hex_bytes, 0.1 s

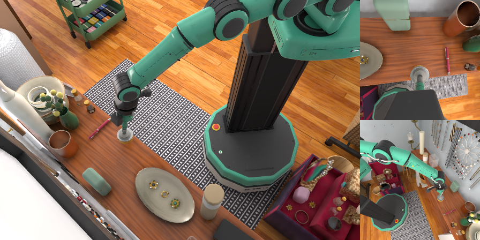R -226 863 426, -22 97 -7, -76 -12 64, 0. Camera 918, -2 87 49, 100 3 0

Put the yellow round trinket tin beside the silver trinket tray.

800800800800800800FFF
